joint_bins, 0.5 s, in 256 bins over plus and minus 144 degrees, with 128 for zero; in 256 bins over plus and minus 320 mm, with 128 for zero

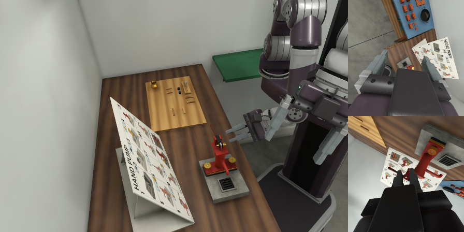R joints -44 9 56 95 109 -58 108, 394 -112 155, 50 -63 -59, 24 76 -60, 21. L joints -6 10 -5 103 0 41 36, 517 143 402, 51 -5 -86, 42 -86 30, 94. Torso joints 696. Base. Camera 909 292 815, -43 -62 -66, -78 63 -8

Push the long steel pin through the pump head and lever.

146 116 130 147 103 137 109 67 128 128 128 128 128 128 128 255 128 128 128 128
